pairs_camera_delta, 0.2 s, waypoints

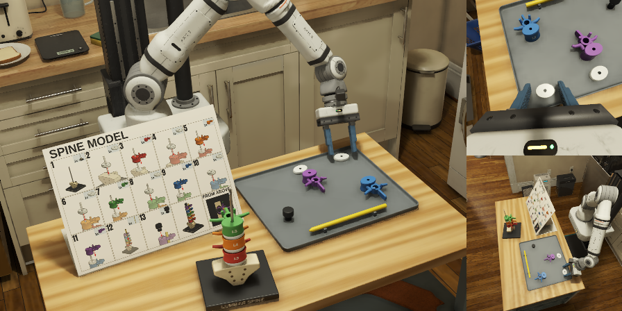R 303 -17 1869, 14 99 -3, -98 14 -11, 55. Base. Camera 1893, -6 -84 -54

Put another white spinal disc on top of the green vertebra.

position x=+1 y=+12 z=+7 rotation rx=+0.0 ry=+0.0 rz=-0.1 | base forward=-1 left=+0 turn_left=+0.0
